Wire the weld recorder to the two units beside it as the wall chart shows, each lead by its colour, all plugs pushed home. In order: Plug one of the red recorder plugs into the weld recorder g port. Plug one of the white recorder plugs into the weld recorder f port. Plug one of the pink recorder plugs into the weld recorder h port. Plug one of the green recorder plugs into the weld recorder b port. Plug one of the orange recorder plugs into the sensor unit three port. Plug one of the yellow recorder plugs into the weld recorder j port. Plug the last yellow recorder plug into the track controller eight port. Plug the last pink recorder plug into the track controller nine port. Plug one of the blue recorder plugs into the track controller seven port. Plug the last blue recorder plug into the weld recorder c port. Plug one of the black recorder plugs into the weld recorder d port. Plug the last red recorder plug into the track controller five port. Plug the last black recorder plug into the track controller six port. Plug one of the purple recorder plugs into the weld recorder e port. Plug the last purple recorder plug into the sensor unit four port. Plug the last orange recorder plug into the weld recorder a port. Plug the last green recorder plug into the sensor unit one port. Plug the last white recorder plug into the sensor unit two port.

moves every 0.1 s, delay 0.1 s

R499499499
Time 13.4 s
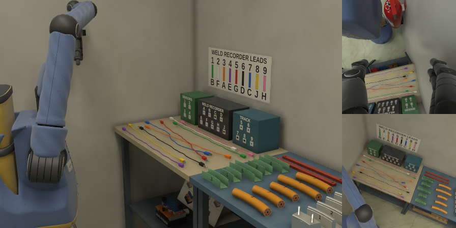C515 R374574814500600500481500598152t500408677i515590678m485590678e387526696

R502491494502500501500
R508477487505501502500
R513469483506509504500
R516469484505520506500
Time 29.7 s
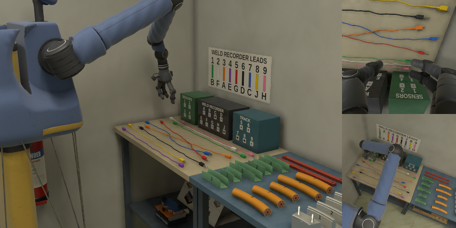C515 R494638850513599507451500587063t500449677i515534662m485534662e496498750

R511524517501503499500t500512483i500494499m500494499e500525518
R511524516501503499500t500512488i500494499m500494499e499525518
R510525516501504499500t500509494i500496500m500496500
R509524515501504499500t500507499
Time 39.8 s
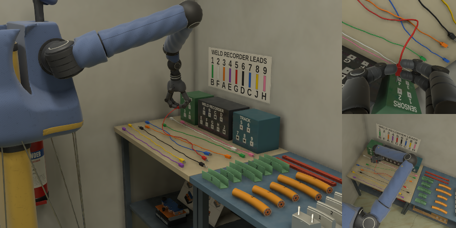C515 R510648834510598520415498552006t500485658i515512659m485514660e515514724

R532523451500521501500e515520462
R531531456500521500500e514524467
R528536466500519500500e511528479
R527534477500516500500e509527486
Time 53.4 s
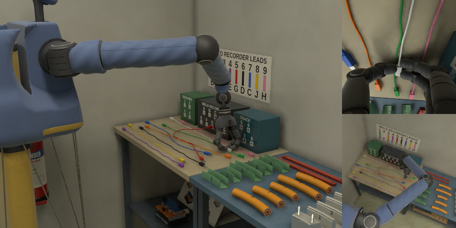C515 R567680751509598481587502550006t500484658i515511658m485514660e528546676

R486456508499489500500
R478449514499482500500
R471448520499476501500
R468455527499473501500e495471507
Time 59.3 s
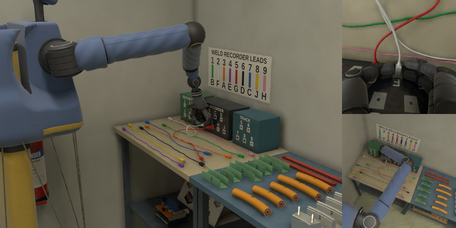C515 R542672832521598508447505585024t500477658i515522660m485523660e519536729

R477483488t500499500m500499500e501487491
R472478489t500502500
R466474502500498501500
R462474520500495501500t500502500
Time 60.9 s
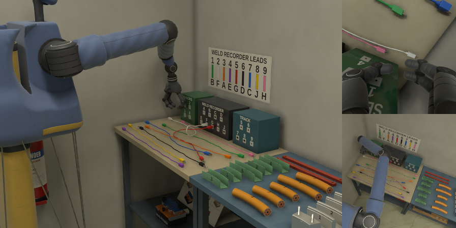C515 R503662892510599513422500562024t500476659i515522660m485522660e490537777

R498512505
hold
hold
hold
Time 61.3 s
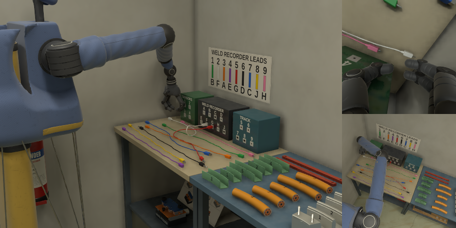C515 R503666895510599513421500562024t500476659i515522660m485522660e486542781

hold
hold
R497508499500498500500
R495518498500496500500
R493525497500495499500
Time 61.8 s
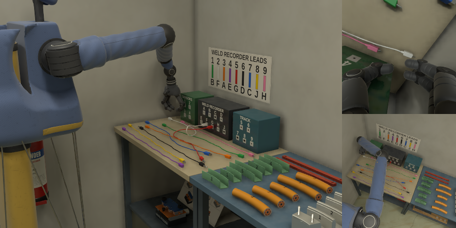C515 R502667895510599514421500561024t500476659i515522660m485522660e486542781

R493525497501495499500
R495521498
R498515499
R498508500
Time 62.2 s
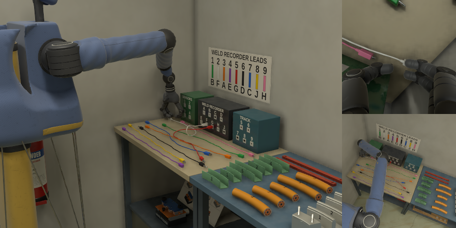C515 R501678894510598514417500556024t500476659i515522660m485522660e487548781

R498505499
R493504496i500504505e499502501
R486503492e502499498
R480503488i500506506e503499497
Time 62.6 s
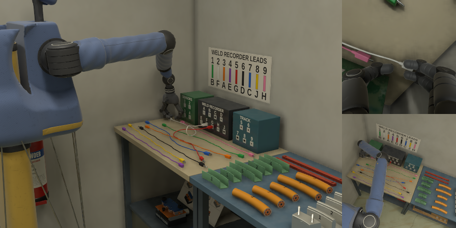C515 R499679894510598515417500556022t500476659i515519656m485522660e487549781

R478503487e503500497
R479501488i500501500
R481501490i500498498m500504503
R488500494m500505504
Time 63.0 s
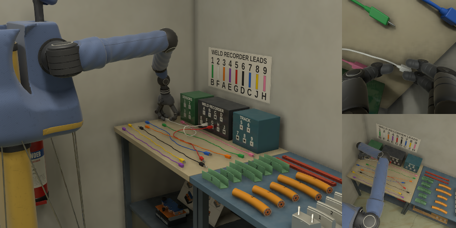C515 R492680889510598515417500556023t500476659i515524662m485519657e490547778

Rm500505505
R498501499m500505505
hold
Rm500506505
R499500500
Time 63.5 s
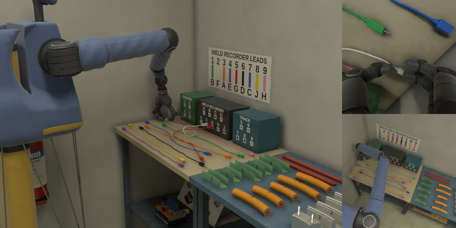C515 R489679888510598515417500556023t500476659i515522660m485520659e491546777

R499490500t500501499m500507505
R501480498499501500500
R514470492499507500500m500502501
R528467484499515500500t500499500m500497497e510484486
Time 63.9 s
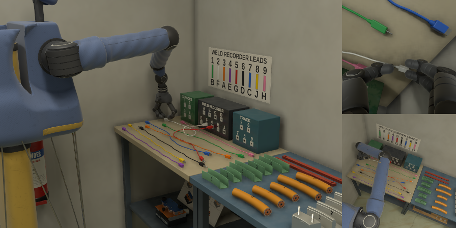C515 R490675887510598515418500557025t500477658i515522660m485526664e491544776

R542468477499523500500t500499501m500496497e514487481
R548473473499526500500e515492480
R547483474499525501500e514499482
R539493479499520500500m500499499
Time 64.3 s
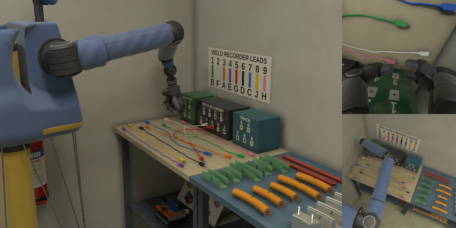C515 R508663878514598511440500580024t500476659i515522660m485523661e497537768

R526506486499512500500
R514514492
R505512496
hold
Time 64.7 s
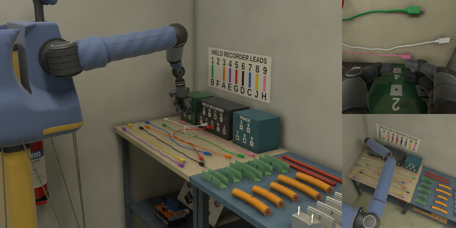C515 R518666872515599508453500588024t500476659i515522660m485522660e501540764

hold
hold
R499499500
hold
R498504500
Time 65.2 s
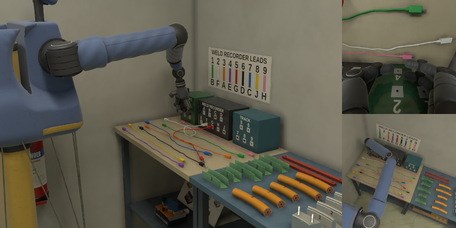C515 R518666872515599508453500588024t500476659i515522660m485522660e501541764

R497513501500498499500
R497522502
R497526502501498500500
R498523501501498500500e497517506
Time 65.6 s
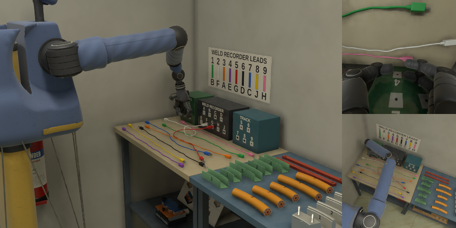C515 R518672872515598508451501587024t500476659i515522660m485522660e501544765

R499519500
R498511500
R498506499
R495504496i500502503
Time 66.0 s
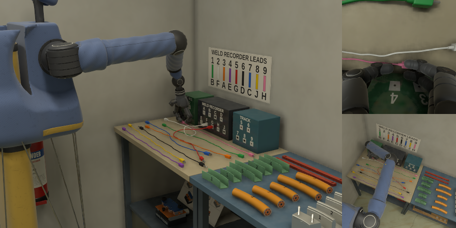C515 R517679873515598509450500586023t500476659i515520658m485522660e500548766

R487500493
R479500489t500501499m500501501
R475500487i500502501
R474500487m500501502
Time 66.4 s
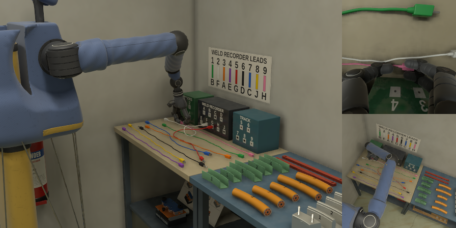C515 R513680870515598509450499587023t500476659i515522660m485522659e502548763

R477500488e502498497
R482500492
R490500496m500501502
hold
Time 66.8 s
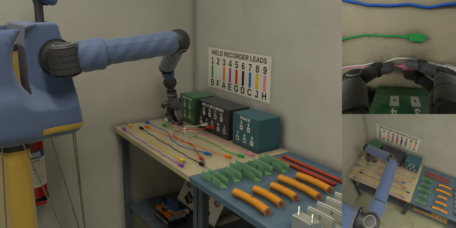C515 R505680866516598510450499586023t500477658i515522660m485522660e504547761

hold
R497489499
R497479500499499500500
R497477502500492500500i500499500
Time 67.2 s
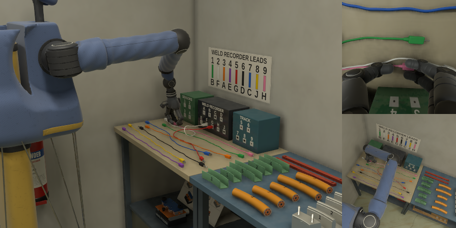C515 R504679865515598509450500586024t500477658i515523660m485522661e504546760

R497485502500484499500m500500499
R498492501500477499500
R498496501500473499500e501490497
R499497501500472500500e502489494
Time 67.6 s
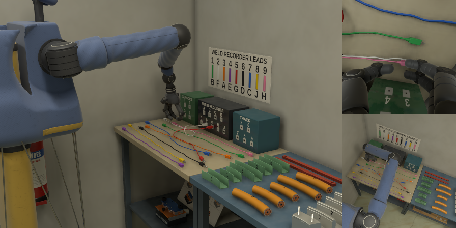C515 R503673866514598512433500574023t500477658i515522660m485523661e504540758

R498497501501472500500
R497498501501472500500
R498497501501472499500
R498498501501472499500e499491499
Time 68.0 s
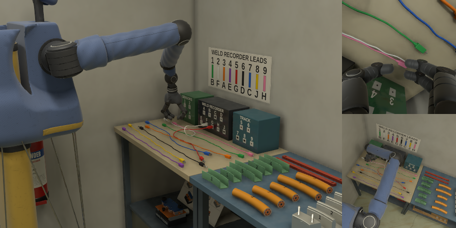C515 R503672866508598517409501541023t500477658i515522660m485523660e505536756

R498499501501471500500
R497498502501472500500
R498498502501472500500
R498499501501472500500e502506499
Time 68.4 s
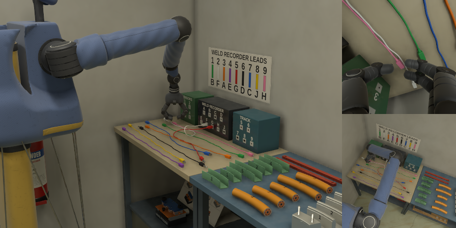C515 R503672867501598519400501501023t500477658i515522660m485523660e505531755

R498500501501472500500
R498500501501474500500
R498498502501477500500e500507502
R498498502501481500500e503514500
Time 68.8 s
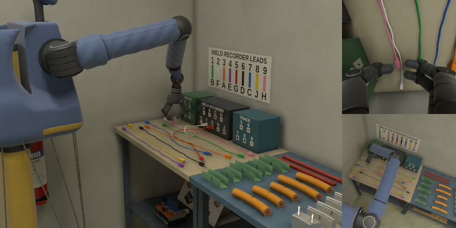C515 R502672868494598519407501462023t500477658i515522660m485523660e505531755

R499499501500485500500
R499499501500491500500
hold
hold
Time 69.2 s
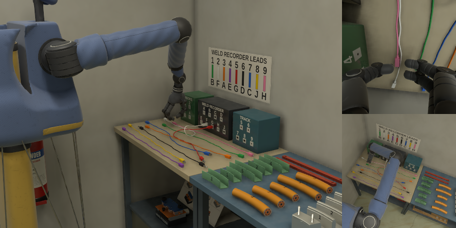C515 R502672868489598518418501443023t500477658i515522660m485523660e505533756

hold
R501505502500497499500
R503512503500494499500
R502516503500495499500
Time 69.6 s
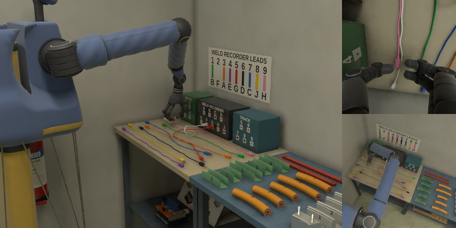C515 R503674868489598517420502440023t500477658i515522660m485523660e505533756

R501514502501497500500
R499512501e502518501
R499510500e502519501
R499506500e501513501
